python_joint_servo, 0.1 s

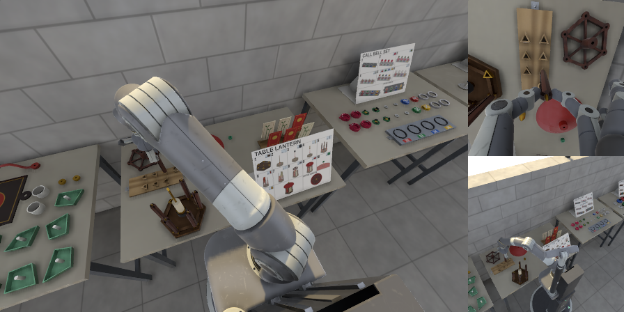R joints -36 48 -11 82 -6 55 10, 642 314 943, 8 0 -100, 100 -1 8, 16, tips 0 -21 175, 30 117 163, 0 18 177, -30 117 163. Torso joints 821. Base. Camera 9 133 1681, 55 -19 -81, -33 -95 0
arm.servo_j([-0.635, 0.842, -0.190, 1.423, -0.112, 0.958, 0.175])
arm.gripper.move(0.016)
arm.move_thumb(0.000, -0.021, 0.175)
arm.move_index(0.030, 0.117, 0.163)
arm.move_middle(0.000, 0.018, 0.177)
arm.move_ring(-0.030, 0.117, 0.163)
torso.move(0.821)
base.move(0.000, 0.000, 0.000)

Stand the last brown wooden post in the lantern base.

arm.gripper.move(0.001)
arm.move_thumb(0.000, -0.005, 0.169)
arm.move_index(0.030, 0.109, 0.168)
arm.move_middle(0.000, -0.006, 0.167)
arm.move_ring(-0.030, 0.109, 0.169)
